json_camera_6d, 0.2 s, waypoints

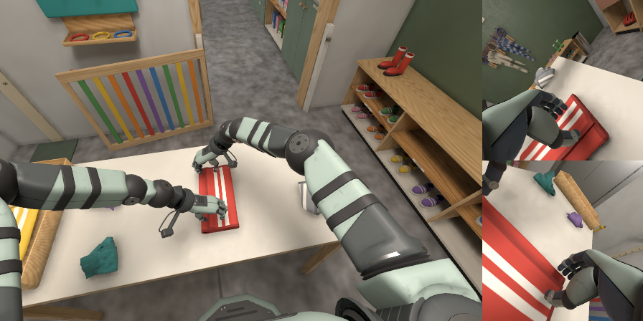R -120 36 782, 3 59 80, -100 7 -1, 39, tips 13 14 104, 18 66 105, 3 67 105, -10 67 102. L -88 178 672, 10 59 80, -98 19 -2, 39, tips 13 -14 104, 17 -66 105, 3 -66 105, -10 -66 102. Base. Head -10 52. Camera 693, 0 -61 -79
{"right": {"position": [-0.120, 0.036, 0.782], "rotation": [0.068, 0.802, -0.594, -0.997, 0.075, -0.014], "gripper": 0.039, "thumb": [0.013, 0.014, 0.104], "index": [0.018, 0.066, 0.105], "middle": [0.003, 0.067, 0.105], "ring": [-0.010, 0.067, 0.102]}, "left": {"position": [-0.088, 0.178, 0.672], "rotation": [0.162, 0.783, -0.600, -0.981, 0.191, -0.016], "gripper": 0.039, "thumb": [0.013, -0.014, 0.104], "index": [0.017, -0.066, 0.105], "middle": [0.003, -0.066, 0.105], "ring": [-0.010, -0.066, 0.102]}, "base": [0.000, 0.000, 0.000], "head": [-0.173, 0.908]}

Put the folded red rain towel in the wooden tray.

{"right": {"position": [-0.122, 0.048, 0.790], "rotation": [0.012, 0.791, -0.612, -1.000, 0.004, -0.015], "gripper": 0.041, "thumb": [0.013, 0.012, 0.104], "index": [0.017, 0.066, 0.105], "middle": [0.003, 0.066, 0.105], "ring": [-0.010, 0.066, 0.102]}, "left": {"position": [-0.091, 0.188, 0.683], "rotation": [0.142, 0.787, -0.601, -0.986, 0.163, -0.020], "gripper": 0.040, "thumb": [0.013, -0.012, 0.104], "index": [0.017, -0.065, 0.105], "middle": [0.003, -0.066, 0.105], "ring": [-0.011, -0.066, 0.102]}, "base": [0.000, 0.000, 0.000], "head": [-0.172, 0.909]}
